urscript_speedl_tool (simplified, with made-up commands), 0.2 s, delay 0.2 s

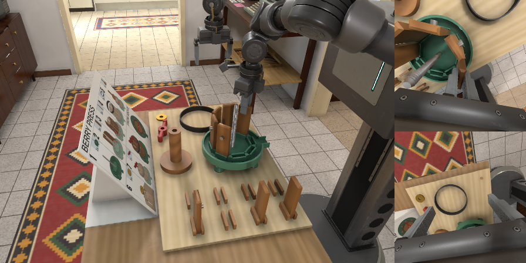R 62 440 1044, 0 100 0, 98 0 19, 110. L 161 505 804, -1 100 1, 56 0 83, 11. Base. Camera 672, 1 60 80, 100 -1 0

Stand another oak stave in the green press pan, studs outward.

right: speedl(in_tool([0.000, 0.000, 0.000, 0.00, 0.00, 0.00]), a=5)
right: rq_move(0)
left: speedl(in_tool([0.003, -0.001, 0.004, 0.00, -0.03, 0.00]), a=5)
left: rq_move(255)
set_base([0.000, 0.000, 0.00])
